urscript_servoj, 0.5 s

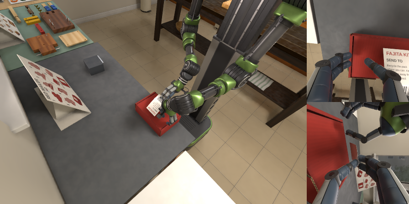R joints -47 -12 101 -27 -64 51, 483 2 161, 97 3 -26, 26 1 97, 0, tips 0 -6 145, 12 8 147, -12 7 147. L joints -6 14 81 40 -91 101, 546 101 127, -4 0 -100, 3 -100 0, 30, tips 0 24 146, 12 -23 146, -12 -23 147. Torso joints 809. Base. Camera 926 355 864, -43 -42 -80, -77 63 8
servoj([-0.8158, -0.2158, 1.7549, -0.4664, -1.1235, 0.8969]) # right
rq_move(255) # right
set_thumb([0.000, -0.006, 0.145]) # right
set_index([0.012, 0.008, 0.147]) # right
set_middle([-0.012, 0.007, 0.147]) # right
servoj([-0.1037, 0.2480, 1.4165, 0.6956, -1.5866, 1.7551]) # left
rq_move(194) # left
set_thumb([0.000, 0.024, 0.146]) # left
set_index([0.012, -0.023, 0.146]) # left
set_middle([-0.012, -0.023, 0.147]) # left
set_torso([0.809])
set_base([0.000, 0.000, 0.0000])

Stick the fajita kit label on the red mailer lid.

servoj([-0.7588, -0.2291, 1.7040, -0.4392, -1.0612, 0.8713]) # right
set_thumb([0.000, -0.001, 0.143]) # right
set_index([0.012, 0.003, 0.145]) # right
set_middle([-0.012, 0.003, 0.145]) # right
servoj([-0.1898, 0.2597, 1.3940, 0.6867, -1.5238, 1.8146]) # left
rq_move(195) # left
set_thumb([0.000, 0.024, 0.145]) # left
set_middle([-0.012, -0.023, 0.146]) # left
set_base([0.000, 0.000, 0.0002])
